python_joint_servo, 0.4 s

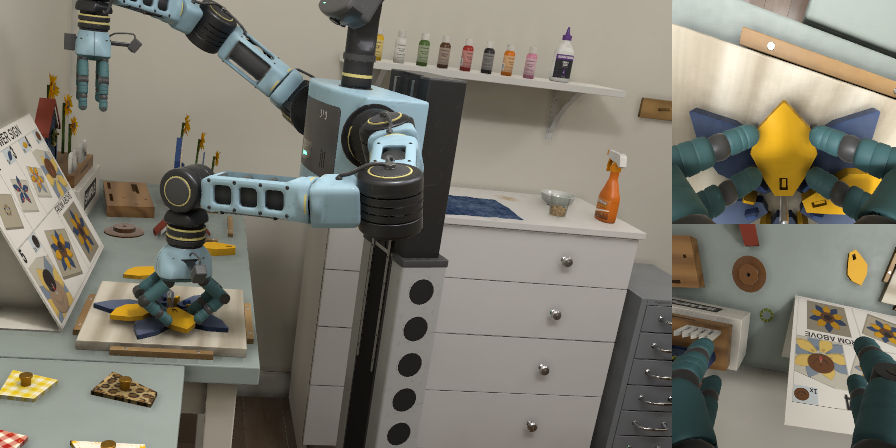R joints 127 23 -115 63 -56 98 126, 545 -162 1152, 0 0 -100, 0 100 0, 112, tips 19 -66 131, 19 66 131, -19 66 131, -19 -66 131. L joints 69 71 -79 113 -100 84 46, 428 310 873, 0 0 -100, 100 9 0, 33, tips 18 25 109, 19 -25 109, -19 -24 110, -19 25 110. Torso joints 676. Base. Camera 632 1396 1355, -37 -89 -26, -93 35 12
right.servo_j([2.222, 0.394, -2.001, 1.104, -0.977, 1.716, 2.193])
right.gripper.move(0.112)
right.move_thumb(0.019, -0.066, 0.131)
right.move_index(0.019, 0.066, 0.131)
right.move_middle(-0.019, 0.066, 0.131)
right.move_ring(-0.019, -0.066, 0.131)
left.servo_j([1.205, 1.245, -1.377, 1.964, -1.741, 1.472, 0.810])
left.gripper.move(0.033)
left.move_thumb(0.018, 0.025, 0.109)
left.move_index(0.019, -0.025, 0.109)
left.move_middle(-0.019, -0.024, 0.110)
left.move_ring(-0.019, 0.025, 0.110)
torso.move(0.676)
base.move(0.000, 0.000, 0.000)

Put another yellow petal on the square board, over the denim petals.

left.servo_j([1.266, 1.200, -1.334, 1.995, -1.693, 1.572, 0.788])
left.gripper.move(0.041)
left.move_thumb(0.018, 0.029, 0.113)
left.move_index(0.019, -0.029, 0.113)
left.move_middle(-0.019, -0.029, 0.113)
left.move_ring(-0.019, 0.029, 0.114)
